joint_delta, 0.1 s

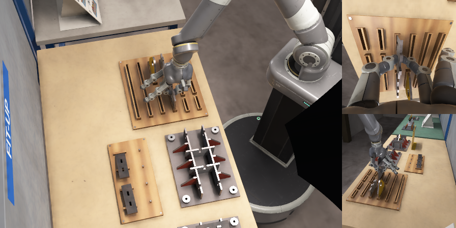R joints 72 33 24 123 -36 26 5, 363 -365 69, 10 -7 -99, 80 -59 12, 0, tips 0 -12 175, 30 112 167, 0 10 178, -30 116 164. Torso joints 837. Base. Camera 1134 242 1477, -41 -33 -85, -66 75 3

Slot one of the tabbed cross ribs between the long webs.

R480458501512530526545500t500525487i500498501m500464478r500492505 B500500500
